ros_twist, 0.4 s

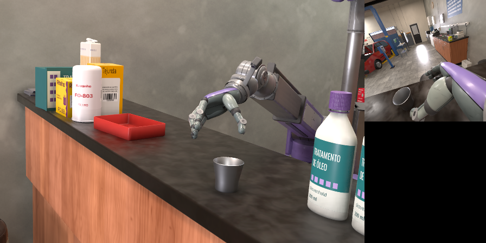R 316 847 1321, -26 75 -60, 95 32 0, 89, tips 15 -3 123, 21 100 120, 4 102 123, -12 100 120, -28 99 100. Camera 190 1822 1520, 21 -96 -19, -97 -22 5

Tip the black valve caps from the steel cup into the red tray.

twist: {linear: {x: -0.038, y: 0.074, z: -0.034}, angular: {x: 0.05, y: 0.02, z: 0.02}}
gripper: {position: 0.067}
thumb: {thumb_x: 0.002, thumb_y: 0.028, thumb_z: -0.004}
index: {index_x: 0.000, index_y: -0.009, index_z: 0.001}
middle: {middle_x: 0.000, middle_y: -0.009, middle_z: -0.002}
ring: {ring_x: 0.000, ring_y: 0.000, ring_z: 0.000}
little: {little_x: 0.000, little_y: 0.000, little_z: 0.000}
